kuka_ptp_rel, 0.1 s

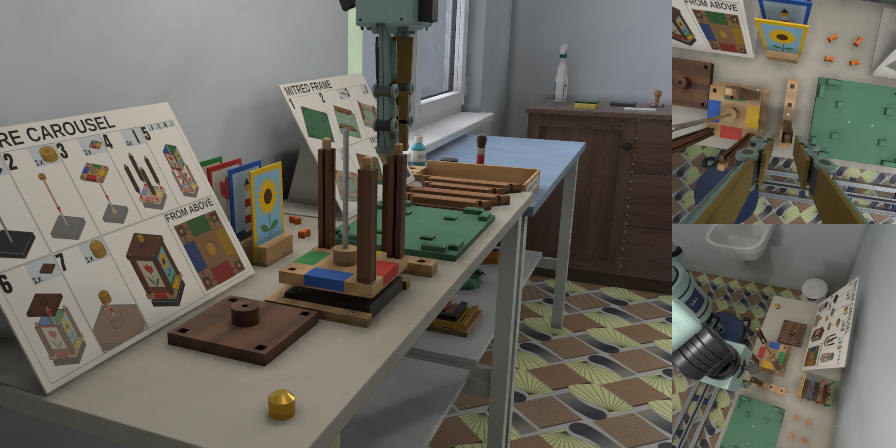R joints 28 38 101 1 42 -29, 711 -360 216, -1 2 -100, 0 -100 -2, 33. Torso joints 144. Camera 329 661 384, 41 -87 -27, -91 -43 0

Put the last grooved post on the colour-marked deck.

PTP_REL {A1 0.03, A2 0.81, A3 0.13, A4 0.00, A5 -0.91, A6 -0.03}
